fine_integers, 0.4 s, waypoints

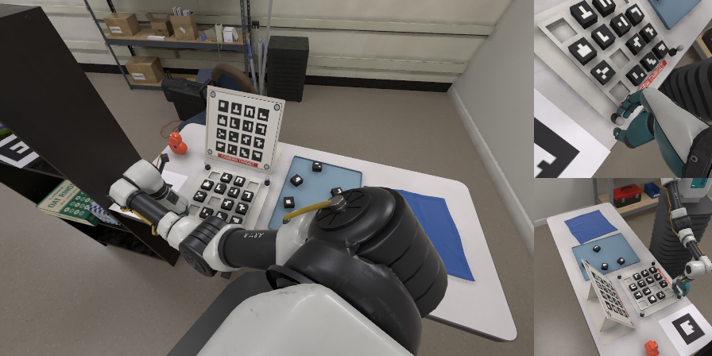R 556 -138 53, 39 25 -88, -75 -47 -47, 26, tips 14 27 124, 24 68 126, 6 68 125, -10 42 59, -21 40 54. Base. Head -50 51. Camera 44 -60 732, 40 -48 -78, -77 -64 1
55573,-13761,5256,-23614,12991,-3173,2565,1435,2724,12415,2406,6762,12554,614,6815,12517,-982,4245,5930,-2148,4046,5435,0,0,0,-8739,8914

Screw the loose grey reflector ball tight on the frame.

55709,-13890,5213,-26422,2438,-497,2565,1435,2722,12427,2416,6754,12545,615,6712,12504,-971,4054,6477,-2122,3926,5928,4,4,1,-8744,8915
